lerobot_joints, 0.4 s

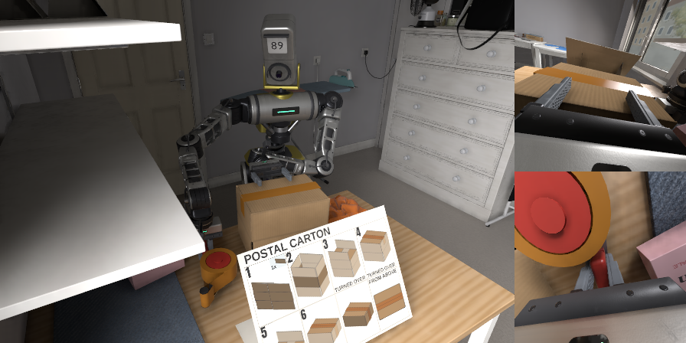R joints 76 42 -83 49 84 -82 1, 560 -392 796, -1 0 -100, 10 -99 0, 22. L joints 37 -15 -81 91 -57 -98 71, 429 -132 965, 99 10 1, 10 -99 0, 100. Torso joints 356. Base. Camera 1409 -388 1495, -88 18 -44, 21 98 -2
{"right_j1.pos": 75.5, "right_j2.pos": 41.6, "right_j3.pos": -83.1, "right_j4.pos": 48.6, "right_j5.pos": 83.5, "right_j6.pos": -81.7, "right_j7.pos": 0.8, "right_grip.pos": 20, "left_j1.pos": 37.4, "left_j2.pos": -15.0, "left_j3.pos": -81.1, "left_j4.pos": 91.2, "left_j5.pos": -56.7, "left_j6.pos": -97.8, "left_j7.pos": 71.5, "left_grip.pos": 91, "t1.pos": 355.5, "forward.pos": 0.0, "left.pos": 0.0, "turn_left.pos": 0.0}

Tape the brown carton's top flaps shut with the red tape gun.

{"right_j1.pos": 73.5, "right_j2.pos": 40.6, "right_j3.pos": -82.8, "right_j4.pos": 46.2, "right_j5.pos": 83.5, "right_j6.pos": -79.2, "right_j7.pos": -0.6, "right_grip.pos": 47, "left_j1.pos": 37.0, "left_j2.pos": -14.7, "left_j3.pos": -81.1, "left_j4.pos": 90.6, "left_j5.pos": -56.2, "left_j6.pos": -97.7, "left_j7.pos": 72.2, "left_grip.pos": 91, "t1.pos": 355.2, "forward.pos": 0.0, "left.pos": 0.0, "turn_left.pos": 0.0}
